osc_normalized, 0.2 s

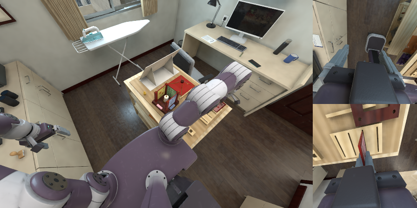R 31 -676 146, 0 0 -100, 3 -100 0, 7. L 391 289 302, 0 0 -100, 0 -100 0, 94. Base. Head -38 60. Camera -7 -44 851, 39 -31 -87, -61 -79 0

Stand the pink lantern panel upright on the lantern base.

[0.051, 0.061, 0.265, -0.003, -0.018, 0.014, 0.99, 0.000, 0.000, 0.000, 0.000, 0.000, 0.000, -1.00, 0.000, 0.000, 0.000, 0.000, 0.000]
